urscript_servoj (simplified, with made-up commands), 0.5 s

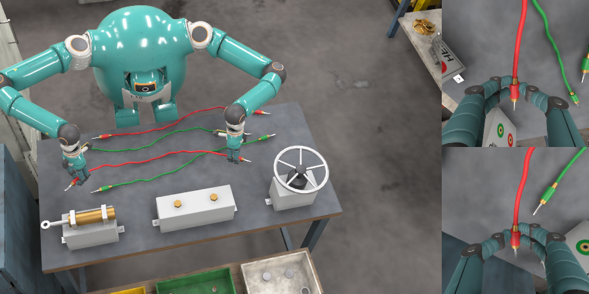R joints 97 85 -79 115 91 -80 11, 465 -310 79, 11 -7 -99, 75 66 4, 9, tips 0 -14 144, 12 11 146, -12 13 146. L joints 76 68 -44 106 80 -102 21, 500 277 91, 10 8 -99, -86 51 -5, 9, tips 0 13 145, 12 -12 146, -12 -14 146. Torso joints 446. Base. Camera 1458 -121 1681, -53 18 -83, 24 97 6
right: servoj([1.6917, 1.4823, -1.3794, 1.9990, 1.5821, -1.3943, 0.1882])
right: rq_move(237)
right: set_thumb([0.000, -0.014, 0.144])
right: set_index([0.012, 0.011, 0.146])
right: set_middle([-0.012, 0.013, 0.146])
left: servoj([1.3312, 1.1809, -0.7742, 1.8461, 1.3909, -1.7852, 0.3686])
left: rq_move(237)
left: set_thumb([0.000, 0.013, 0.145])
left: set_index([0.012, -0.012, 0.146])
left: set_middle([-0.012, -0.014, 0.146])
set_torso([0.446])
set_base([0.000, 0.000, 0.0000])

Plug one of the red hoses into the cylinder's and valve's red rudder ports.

right: servoj([1.7144, 1.4523, -1.3576, 1.8946, 1.6275, -1.4212, -0.1955])
right: rq_move(255)
right: set_thumb([0.000, 0.017, 0.126])
right: set_index([0.012, -0.013, 0.133])
right: set_middle([-0.012, -0.013, 0.134])
left: servoj([1.5370, 1.0525, -0.9297, 1.8042, 1.4495, -1.7725, 0.1588])
left: rq_move(255)
left: set_thumb([0.000, -0.018, 0.126])
left: set_index([0.012, 0.013, 0.134])
left: set_middle([-0.012, 0.012, 0.134])
set_torso([0.447])
